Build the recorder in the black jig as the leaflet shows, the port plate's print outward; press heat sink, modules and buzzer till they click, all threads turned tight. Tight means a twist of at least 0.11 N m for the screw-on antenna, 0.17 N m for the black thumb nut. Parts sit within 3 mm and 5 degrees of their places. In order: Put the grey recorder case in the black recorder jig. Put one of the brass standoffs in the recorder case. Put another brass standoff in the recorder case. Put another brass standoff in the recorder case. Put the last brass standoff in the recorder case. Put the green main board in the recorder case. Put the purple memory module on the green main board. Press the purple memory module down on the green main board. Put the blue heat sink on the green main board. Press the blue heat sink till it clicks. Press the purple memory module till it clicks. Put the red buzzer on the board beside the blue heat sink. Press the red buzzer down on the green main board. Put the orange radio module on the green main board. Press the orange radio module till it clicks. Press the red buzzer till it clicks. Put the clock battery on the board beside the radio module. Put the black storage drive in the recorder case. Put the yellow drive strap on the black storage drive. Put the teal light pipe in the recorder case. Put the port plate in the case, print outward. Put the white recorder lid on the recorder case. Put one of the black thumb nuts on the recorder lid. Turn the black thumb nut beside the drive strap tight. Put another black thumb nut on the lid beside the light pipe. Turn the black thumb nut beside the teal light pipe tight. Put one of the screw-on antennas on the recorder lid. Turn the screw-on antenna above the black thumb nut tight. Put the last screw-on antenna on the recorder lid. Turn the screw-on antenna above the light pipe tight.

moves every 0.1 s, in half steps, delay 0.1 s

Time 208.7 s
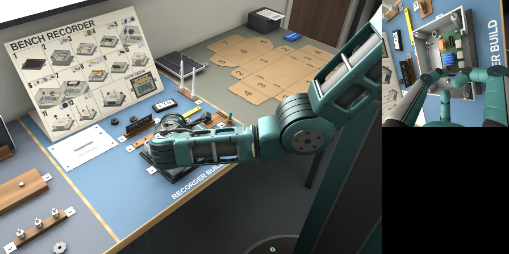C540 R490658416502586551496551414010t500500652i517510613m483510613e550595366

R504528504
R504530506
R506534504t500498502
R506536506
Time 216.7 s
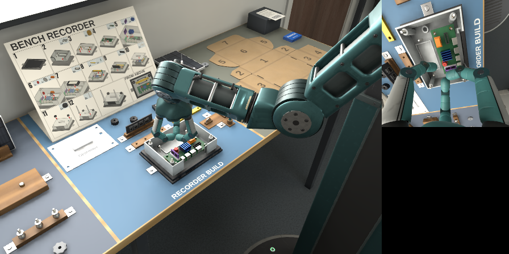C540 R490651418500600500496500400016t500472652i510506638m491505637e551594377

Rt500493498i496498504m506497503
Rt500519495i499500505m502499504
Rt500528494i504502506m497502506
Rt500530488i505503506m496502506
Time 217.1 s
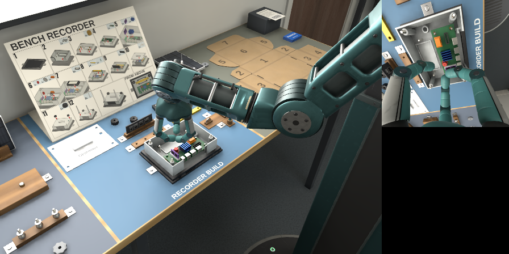C540 R490651418500600500496500400013t500472649i509505645m494504643e551594377

Rt500530475i505503506m496502506
Rt500526476i504502504m495503506
Rt500520481
Rt500516486
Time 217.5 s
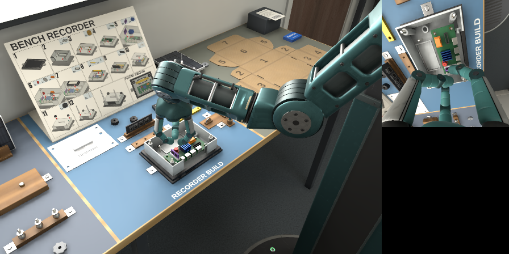C540 R490651418500600500496500400013t500513626i515508652m488507651e551594377

hold
Rt500505491
hold
Rt500500494
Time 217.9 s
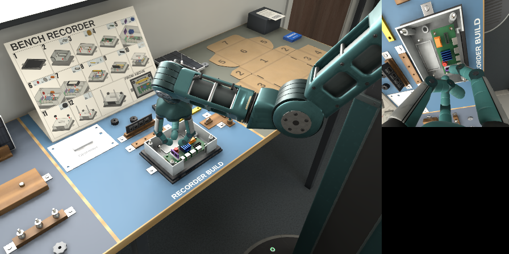C540 R490651418500600500496500400025t500529612i515509652m486508653e551594377

R500500502500502500500t500499496
R504496506500504500500t500499496
R511492516500508500500
R521488531500518500500
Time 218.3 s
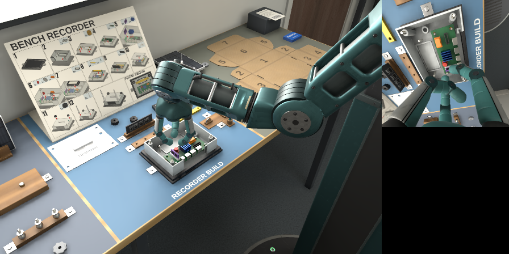C540 R490651418500600500494500400025t500528605i515509652m486508653e551594377

R534490551500528500500
R545492572500538502500t500500501
R553496584500544500500
R557502588500548500500t500500501
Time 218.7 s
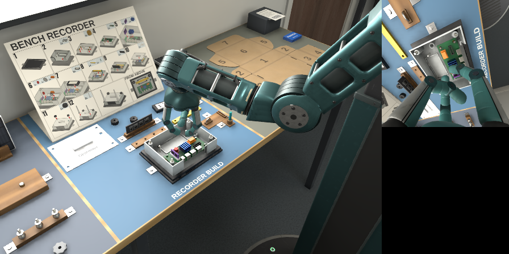C540 R496649428500600500477500403025t500528604i515509652m486508653e552594381

R557510586500546500500t500501502
R551518578500542500500
R547526570500538498500t500501502
R538532559500532498500t500500502
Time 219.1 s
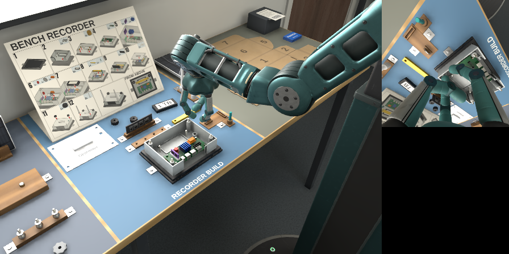C540 R508651445499600500447499415025t500529607i515509652m486508653e552591391

R530532547502526500500
R521524531502518500500
R515514519502512500500
R506506510
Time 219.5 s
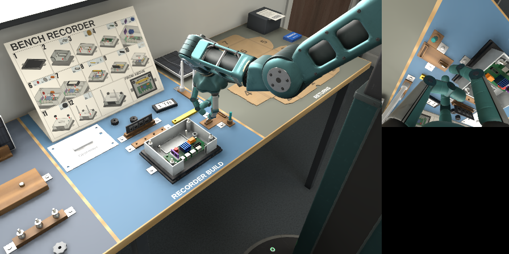C540 R514657455500600500432500427025t500529608i515509652m486508653e550586399

R502502504500502500500
hold
hold
R500504498
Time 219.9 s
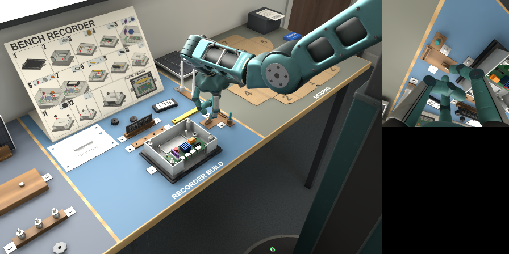C540 R515658457500600500430500429025t500529609i515509652m486508653e550585400

R498506498
R498512498
R498516500
R500520500
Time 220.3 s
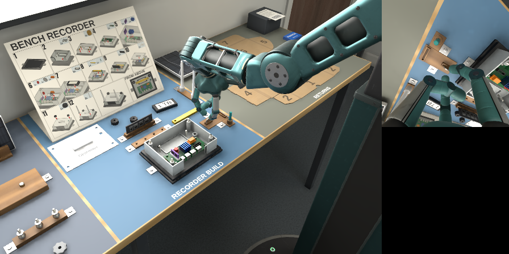C540 R515659457500600500430500429025t500529608i515509652m486508653e549585400

R500518500
R500514500
R500510500
hold
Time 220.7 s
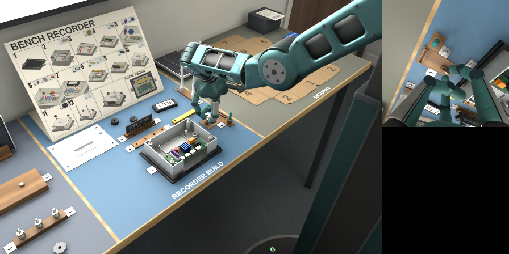C540 R515663457500600500430500429025t500529609i515509652m486508653e548584401

hold
hold
Ri494496500m507496500
hold
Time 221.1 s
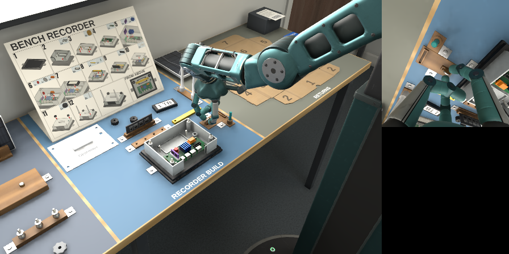C540 R515663457500600500430500429025t500529608i515509652m486508653e548584401

hold
hold
Rm502499499
Ri498499500m503498498
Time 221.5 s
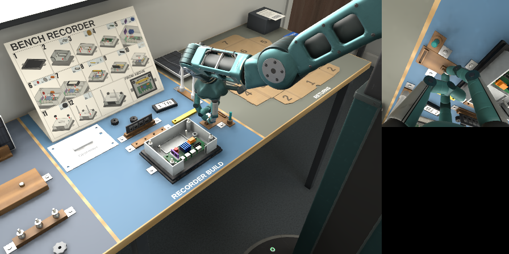C540 R515663457500600500430500429017t500529609i510506653m491505653e548584401

Rt500500499i497498500m504497497
Rt500500498i496498499m505497496
Rm505497496
Ri496498497m505497497
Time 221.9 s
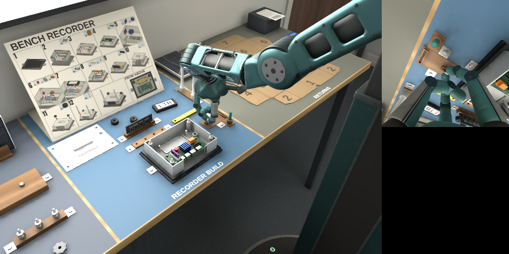C540 R515663457500600500430500429015t500529607i509505653m493504652e548584401

Rt500500501i495497496
Rm505497499
Ri495497496
R500496500t500500501m504498500
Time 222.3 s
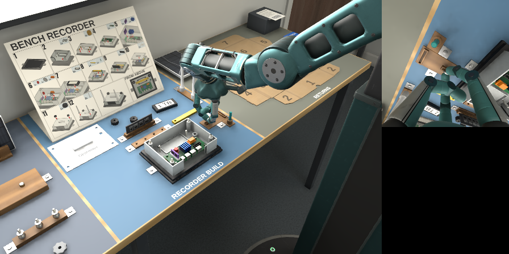C540 R515663457500600500430500429015t500529607i509505652m493504652e548584401

R500494500
R500492500
R500490498
R500490498
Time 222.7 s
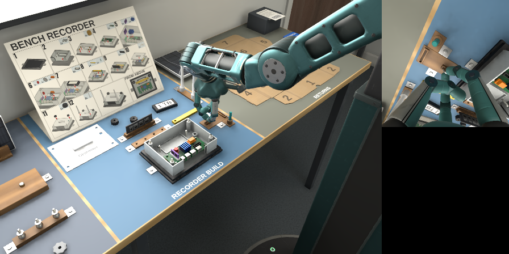C540 R515662457500600500430500429015t500529609i509505652m493504654e548584401

R500494500
R500496500
hold
hold
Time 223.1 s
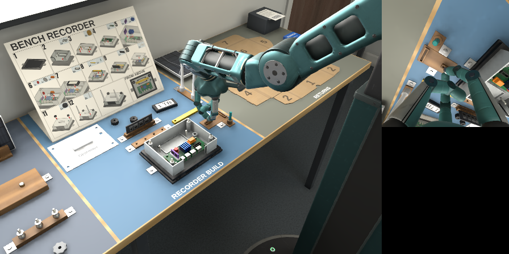C540 R515661457500600500430500429015t500529608i509505651m493504654e548584401

hold
R502488500
R500474498
R497458486502500502500
R491452470
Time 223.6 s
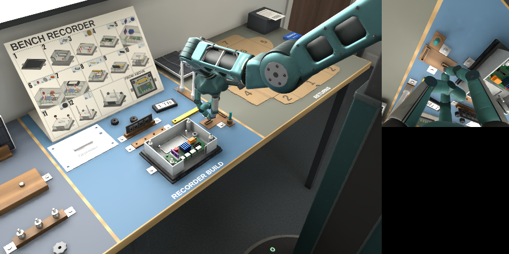C540 R515658457500600500430500429015t500529609i509505651m493504654e549585400

R486456445504500504500
R477468423508498508500
R474490405510496510500
R474508401508496508500
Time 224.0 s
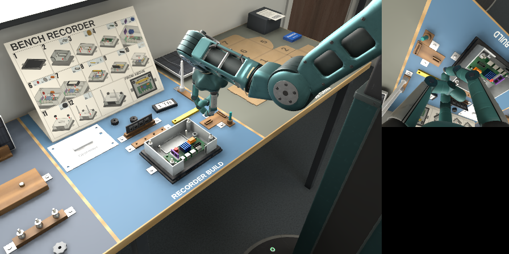C540 R512650447496600504430500429015t500529608i509505651m493504654e553592391

R477520411508498508500
R479526431506500506500
R486524452504500504500
R491516472
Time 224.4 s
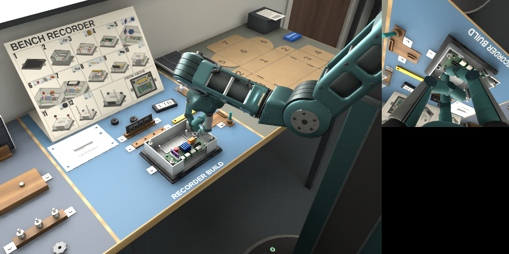C540 R507653429491599510431501428015t500529608i509505651m493504654e558597379

R496508488500498502500
hold
hold
R502500500
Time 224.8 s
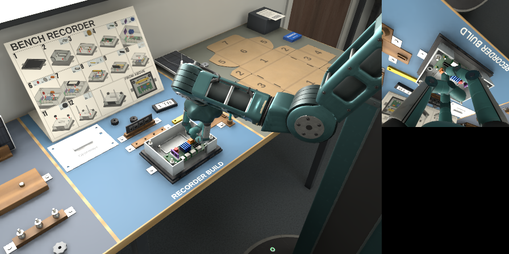C540 R505655425490599511432501427015t500529609i509505651m493504654e559598377

hold
R500502500
hold
R498506500502498502500
R498510500
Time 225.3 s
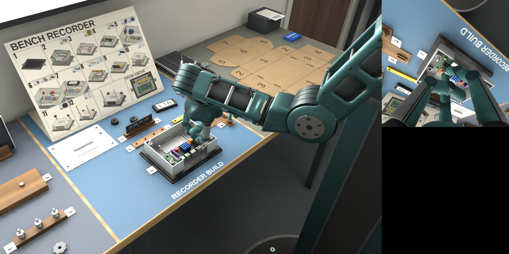C540 R505655425490599511432501427015t500529608i509505651m493504654e559598377

R500512500
R500510500
R500506500
R500504500
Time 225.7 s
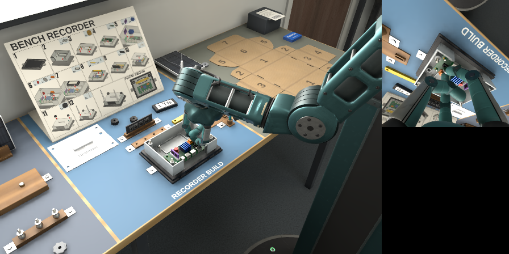C540 R505657425489599512432501426015t500529609i509505651m493504654e559598377

hold
hold
hold
Ri506503500m497502500
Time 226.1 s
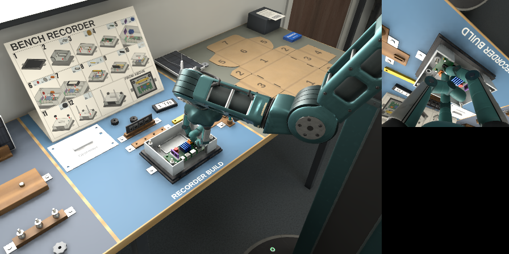C540 R505658425489599512432501426015t500529608i509505651m493504654e559598377

Ri509505499m496503500
Ri510506499m495503500
Ri503502501m498501500
Ri497498502
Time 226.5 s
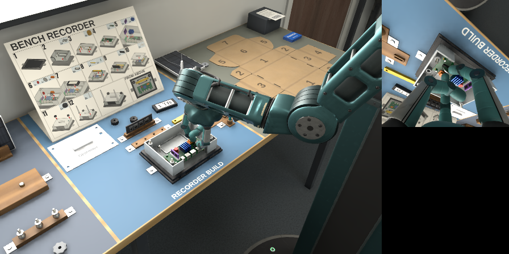C540 R505658425489599512432501426022t500529609i516509650m490506653e559598377

Rt500500499i491495501m500500501
Rt500500498i490494500m501499500
hold
Ri499500500m502499500
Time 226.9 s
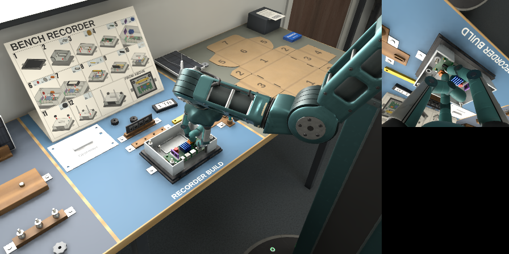C540 R505658425489599512432501426018t500529607i510506652m490506654e559598377

Rt500500501i505503500m502499500
Ri509505499
hold
Rt500500501i502501500m499500499
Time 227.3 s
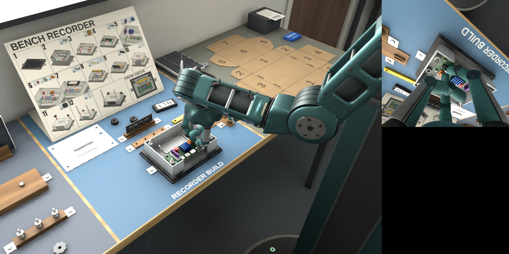C540 R505658425489599512432501426018t500529607i512507651m492505654e559598377

Ri498499502m498501499
Ri494497502m498501500
Rt500500498i492495500
R500494500t500500497i493496500
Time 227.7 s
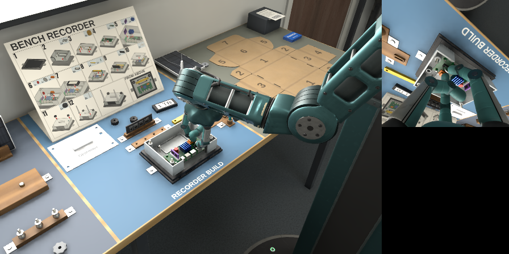C540 R505658425489599512432501426019t500529608i512507652m491505653e559598377

R500486500i499500500
R502474500i504503500
R504464498t500500501i506504499
R516460489i504502500
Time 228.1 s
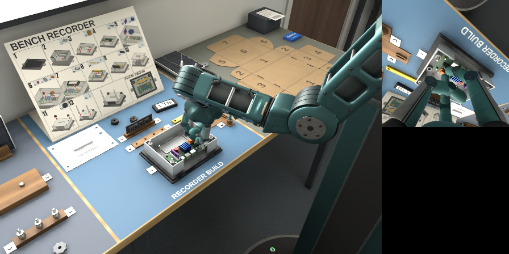C540 R505655425489599512432501426017t500529605i509505652m490506653e559598377

R529462479t500500502m499500499
R543474468t500500502
R549484462
R545494466
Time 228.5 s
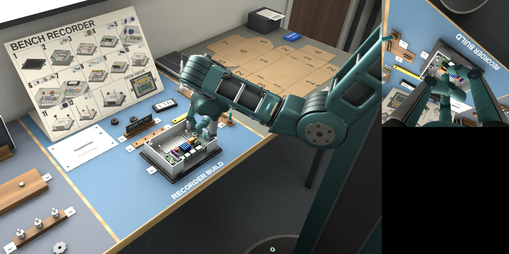C540 R510648422488599512432501426020t500529608i512507652m490506652e565600374

R531498477t500500498
R516502489
R504502496
hold
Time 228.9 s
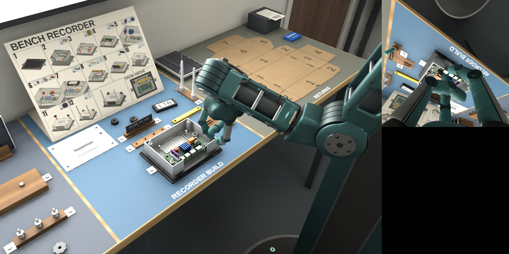C540 R517647416489599512432501426020t500529607i513507652m490506652e571602371

hold
Rt500497508i510506500m490506500
Rt500484526i509505500m492505499
Rt500481529i513507502m488507502
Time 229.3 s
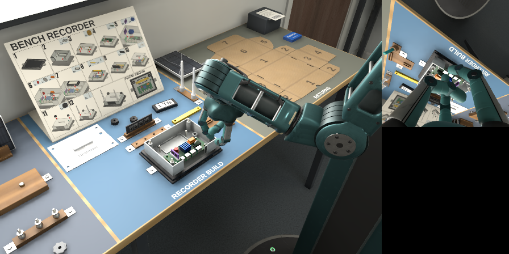C540 R517647416489599512432501426023t500528608i514508652m488507652e571602371

Rt500483518i515509502m485508503
Rt500483511i515509502m485509502
Rt500483509i514508500m486508501
Rt500484507i514508499m486508500
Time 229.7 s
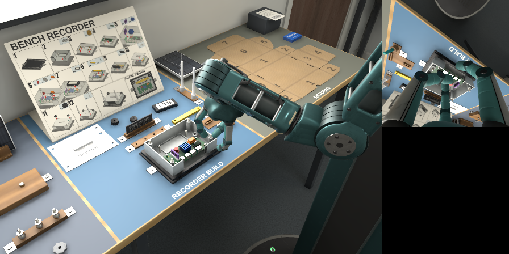C540 R517647416489599512432501426034t500506637i531518654m471517654e571602371

Rt500488502i514508499m486508499
Rt500488502i512507498m487508498
Rt500488501m490506498
Rt500484503
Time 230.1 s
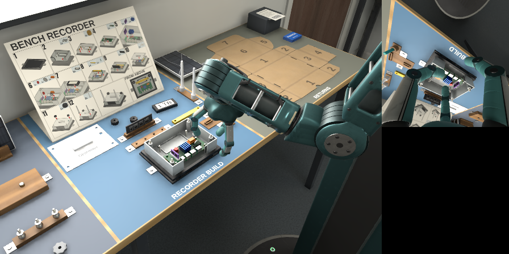C540 R517647416489599512432501426063t500488644i548528653m455526654e571602371

Rt500476508
Rt500480507
Rt500488504 B500500497
B500500491
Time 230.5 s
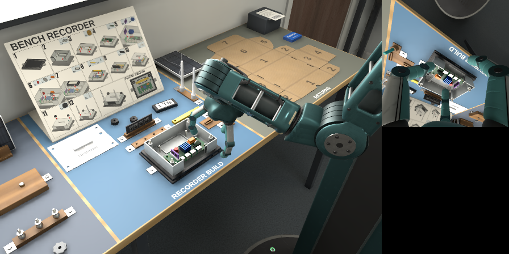C540 R517647416489599512432501426087t500463652i551530652m449529652e571602371

B500500483
B500500475
R500500502 B500500468
B500500462
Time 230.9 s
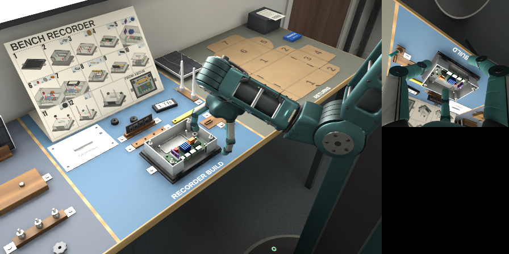C540 R519647420489599512429501429089t500459653i551530652m449530652e571602372

B500500456
B500500450
B500500444
R502500500 B500500439
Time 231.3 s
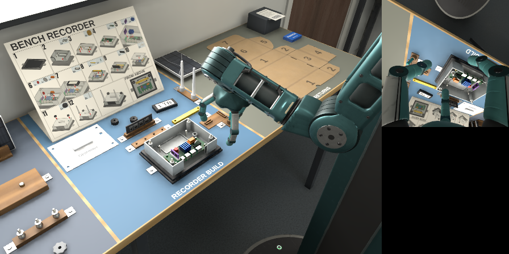C540 R525647430491599513421501438089t500459653i551530652m449530652e571602376

B500500433
B500500428
R501500502 B500500425
B500500421
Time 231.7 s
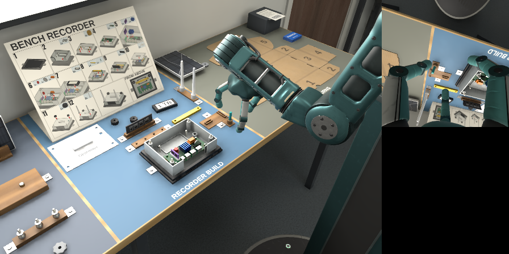C540 R536647443493599515411501454089t500459653i551530652m449530652e571602382

B500500418
B500500415
B500500413
B500500411
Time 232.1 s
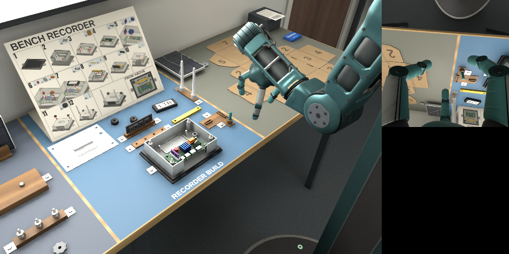C540 R553647457497599516403501476089t500459653i551530652m449530652e573602389

B500500410
B500500409
B500500409
B500500410
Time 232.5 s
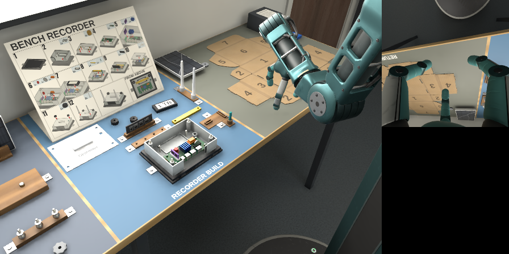C540 R575647467501599516400501501089t500459653i551530652m449530652e577602396

B500500411
B500500413
B500500416
B500500419
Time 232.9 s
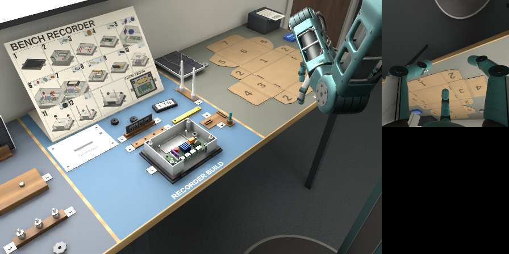C540 R598647471505599515403501526089t500459653i551530652m449530652e582602402

B500500422
B500500426
B500500431
B500500436
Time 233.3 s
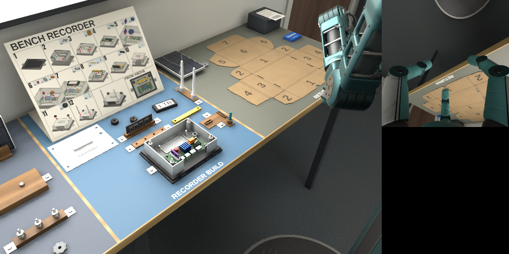C540 R619647470508599514412501547089t500459653i551530652m449530652e588602406

B500500441
B500500446
R498498500 B500500453
B500500459
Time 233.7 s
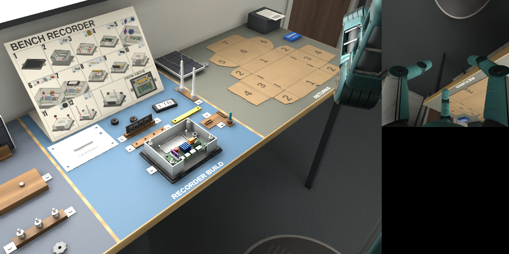C540 R635647465511599512421501561089t500459653i551530652m449530652e593602408

B500500466
B500500472
B500500480
B500500487
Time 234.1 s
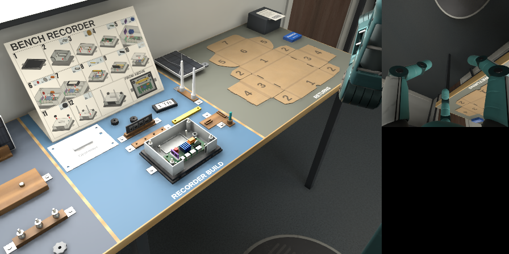C540 R644647462512599511428501569089t500459653i551530652m449530652e597602408

R498500500 B500500494
B507500498
B522500500
B538500500
